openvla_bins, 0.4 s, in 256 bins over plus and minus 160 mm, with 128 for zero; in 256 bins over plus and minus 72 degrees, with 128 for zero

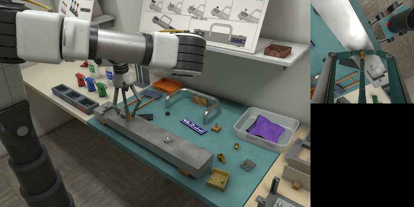R -116 47 1051, 7 85 52, -97 -7 25, 25, tips 0 -19 199, 16 10 199, -17 10 200. Base. Camera 672, -8 -85 -52

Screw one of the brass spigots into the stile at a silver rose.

128 128 128 122 60 86 36 128 128 128 128 128 128 128 128 128 128 128 128
